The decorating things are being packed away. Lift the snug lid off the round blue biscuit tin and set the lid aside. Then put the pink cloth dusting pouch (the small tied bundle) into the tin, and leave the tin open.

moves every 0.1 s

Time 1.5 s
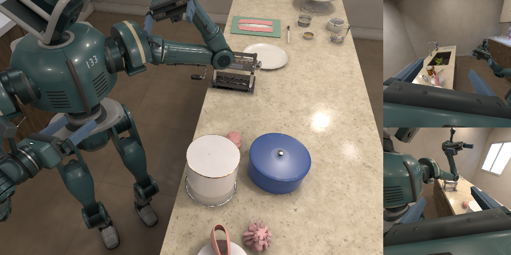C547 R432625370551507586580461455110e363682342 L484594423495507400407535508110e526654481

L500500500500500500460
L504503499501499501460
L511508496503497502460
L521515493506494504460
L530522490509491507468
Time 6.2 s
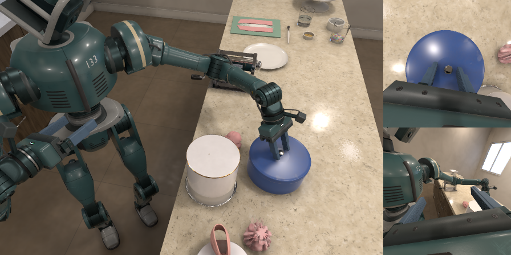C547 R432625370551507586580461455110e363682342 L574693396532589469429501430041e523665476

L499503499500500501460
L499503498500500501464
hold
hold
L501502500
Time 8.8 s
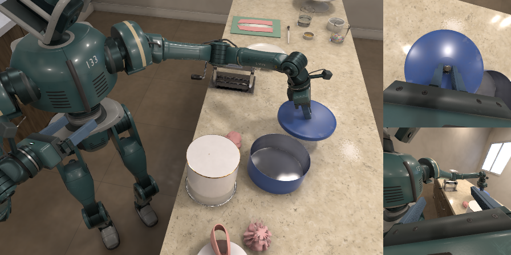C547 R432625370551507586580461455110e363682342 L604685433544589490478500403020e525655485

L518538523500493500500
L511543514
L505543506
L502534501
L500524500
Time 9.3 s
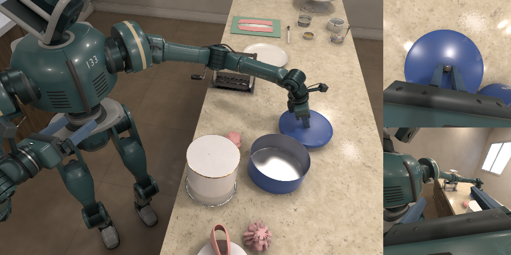C547 R432625370551507586580461455110e363682342 L609706440544589492483500401020e523661486

L499516500
L499511500
L500506500
hold
hold
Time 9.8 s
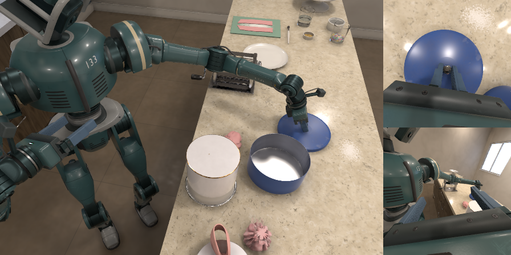C547 R432625370551507586580461455110e363682342 L609710441545589492483500401020e522662486

L500504500501499501540
L500501500501500501540
L500493500500503501540
L499482500500506500540
L497467495500511500540e502491504
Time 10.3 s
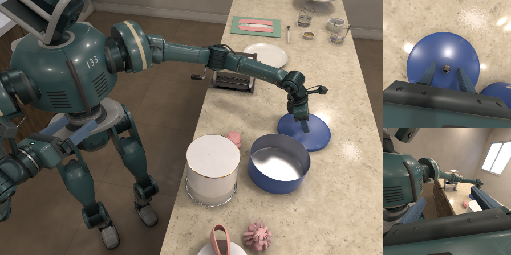C547 R432625370551507586580461455110e363682342 L609705440544589490477501403054e523661487

L494459490500515500540e503491501
L490460482500517500540e504489499
L486466475501519500533e504491495
L481475467501519501500
L476483459500519501500
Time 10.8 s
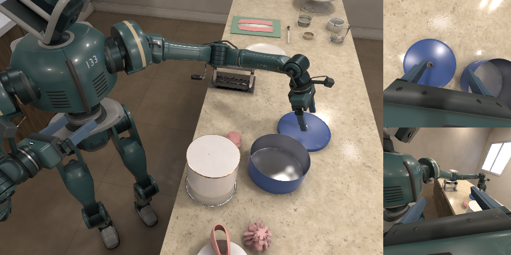C547 R432625370551507586580461455110e363682342 L602687426537590477446501416099e524656485

L474492455500518500500
L473497452500517500500
L472500451500516500500
L472500451500516500500
L471500451501517501500
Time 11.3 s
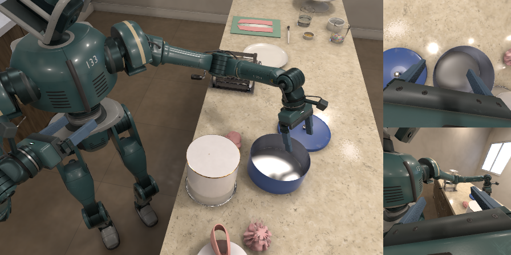C547 R432625370551507586580461455110e363682342 L587686400528590467422501437100e526660474

L472500451501517501500
L472500452500516500500
L472500453500516500500
L471500452500516500500
L471500451500517500500e493501461
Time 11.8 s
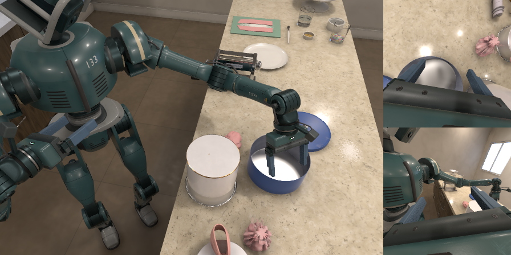C547 R432625370551507586580461455110e363682342 L571686373516591461407501464100e525661455

L472500452500517500500
L472500453500516501500
L471499453500516501500
L471499453500516500500
L473499455500515500500
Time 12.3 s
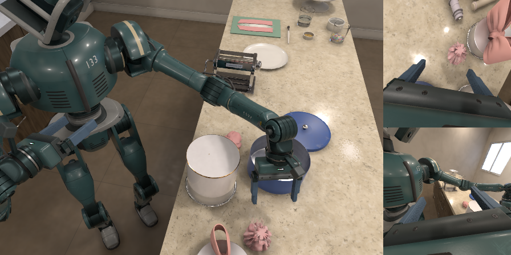C547 R432625370551507586580461455110e363682342 L556686347502591459400500495100e519657433

L475499458500514500500
L481500468500511500500
L488500480500507500500
L494500491
L498500497499501500500
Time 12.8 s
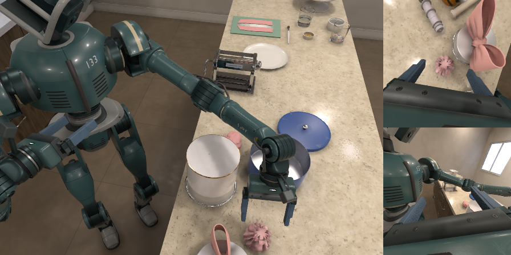C547 R432625370551507586580461455110e363682342 L548686334496591460400500510100e512649419

hold
L501500501500500500500
L500501501
L500507499500501500500
L500516498500503500500
L499526497500505500500
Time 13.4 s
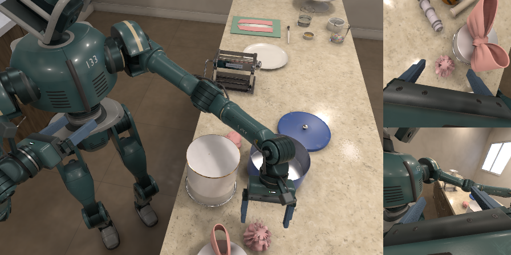C547 R432625370551507586580461455110e363682342 L549689334495591460401500512100e511650418

L498533497500505500500
L498532497500504500500
L499528498500503500500
L499524498
L500524498
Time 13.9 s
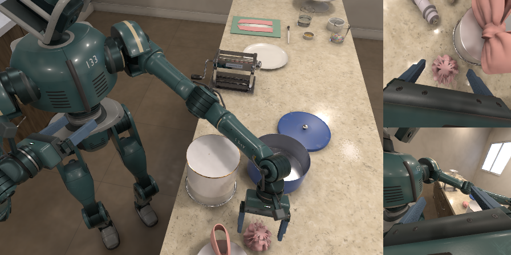C547 R432625370551507586580461455110e363682342 L548705333492591460402500519100e507652415

L500520498
L500515499
L500508499
hold
hold
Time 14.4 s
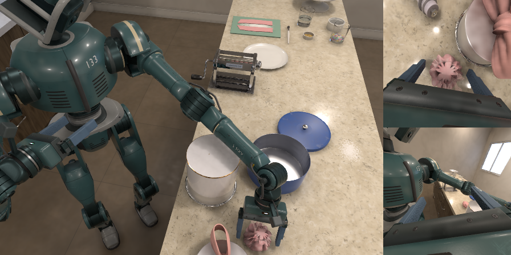C547 R432625370551507586580461455110e363682342 L548712332492591460402500519100e504650411

hold
L500500500500500500460
L500500500500500500460
L500500500500500500460
L500500500500500500460
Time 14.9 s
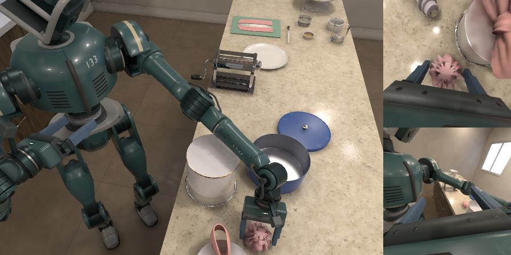C547 R432625370551507586580461455110e363682342 L548712332492591460402500519077e504651411

L500500500500500500465
hold
hold
hold
hold
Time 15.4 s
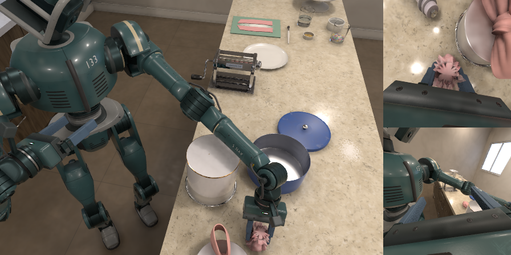C547 R432625370551507586580461455110e363682342 L548712332492591460402500519045e504650411

hold
L500496501500500500496
L500488501
L500477500
L500464499
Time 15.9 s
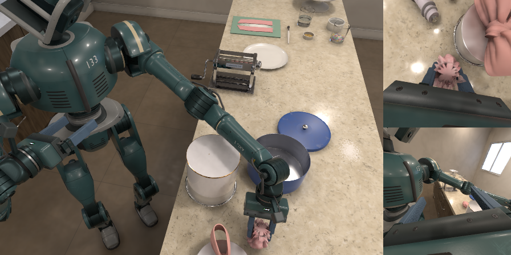C547 R432625370551507586580461455110e363682342 L548705332492591460402500519043e507652414

L500457500
L499455501500500500496
L499463501500500500509
L500474500
L500488500
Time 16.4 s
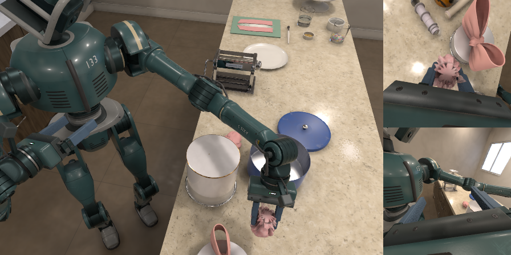C547 R432625370551507586580461455110e363682342 L548686332492591460402500519044e510645416

hold
hold
L503498506500497500500
L507496514500494500500
L513494525500490500500
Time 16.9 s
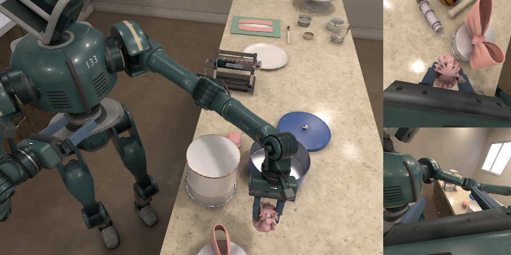C547 R432625369551507586580461455110e363682342 L550684336495591460401500512044e513648419

L517493533500486500500
L519494538501484500500
L519495539501483501500
L520497540500482501500
L520499540500483500500
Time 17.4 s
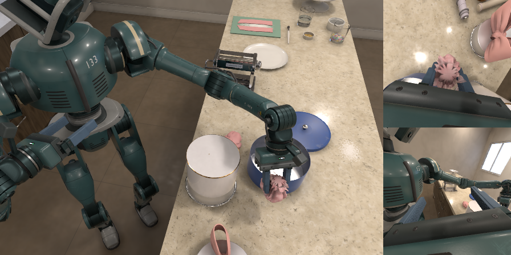C547 R432625369551507586580461455110e363682342 L560682358508591460402500480044e522655440

L520500541500483500500
L520500541501483501500
L520500542501483501500e505505531
L520501540500483500500
L518505537500482500500
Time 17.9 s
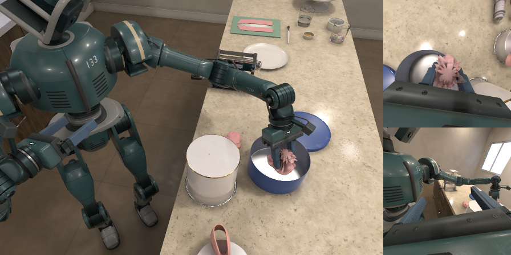C547 R432625370551507586580461455110e363682342 L571682380520591465414500450044e526658459

L516510533501483500500
L513522527501488500500
L511533522500493500500
L507541513500497501500
L503542505
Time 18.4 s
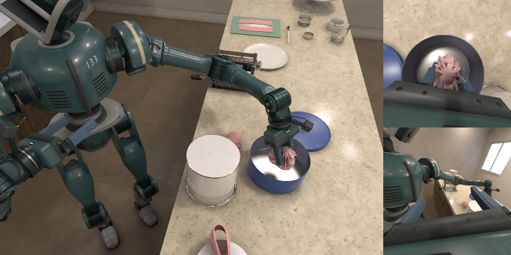C547 R432625370551507586580461455110e363682342 L576698392525592469423500436044e525662471

L500537500
L500527500
L500520500
L500514500500499499500
L500508500
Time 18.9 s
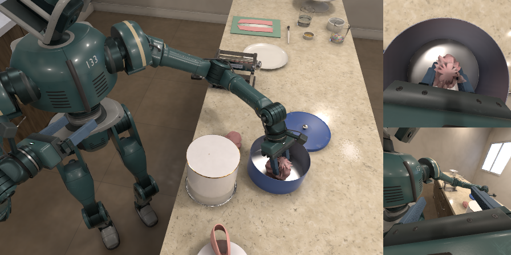C547 R432625370551507586580461455110e363682342 L576710392526592469423500436044e523667472

hold
hold
hold
L499502500500500501540
L499502500500500501540
L500502500501500500536
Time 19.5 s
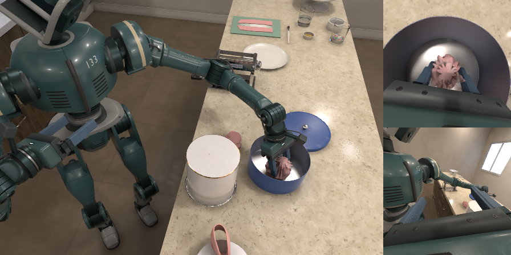C547 R432625370551507586580461455110e363682342 L576711392525592469423500436062e523667472

hold
L500499500
hold
hold
hold
L500495500
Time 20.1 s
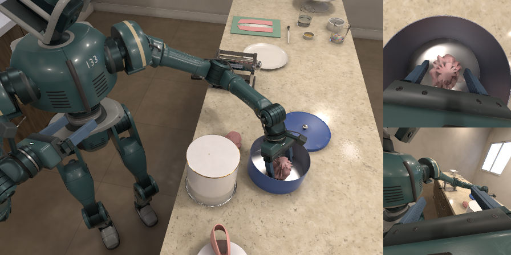C547 R432625370551507586580461455110e363682342 L576711392526592470423500436085e523667472

L500488500
L500476500
L500465500
L500456501
L499452502
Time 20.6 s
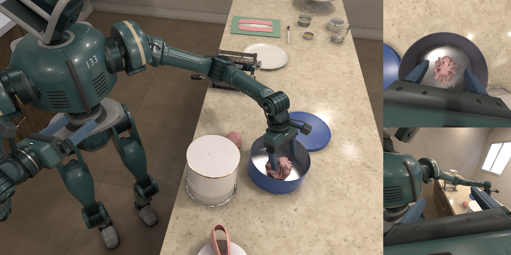C547 R432625370551507586580461455110e363682342 L576696392526592470424500436085e525662471

L497449503500501500500
L496449505
L495452506
L495456506e503488493
L495464506
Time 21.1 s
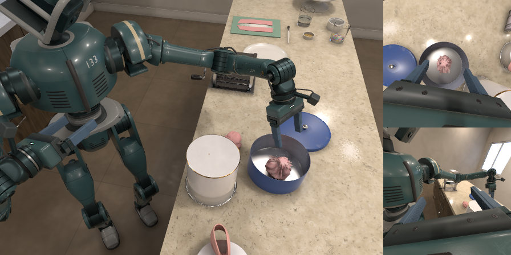C547 R432625370551507586580461455110e363682342 L574669395526592470423500436085e527653469

L496476504
L498487503
L500495501
L500499500
hold
